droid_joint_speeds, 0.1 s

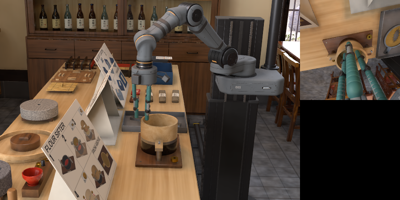R joints 43 10 39 82 -18 68 -14, 434 -449 158, 1 -1 -100, -84 -54 0, 38. Torso joints 768. Base. Camera 2037 -394 772, -95 -2 -32, -3 100 2

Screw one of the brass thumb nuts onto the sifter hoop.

[0.24, -0.19, -0.28, 0.26, 0.01, 0.01, -1.40, 0.70, 0.000, 0.000, 0.000, 0.00]
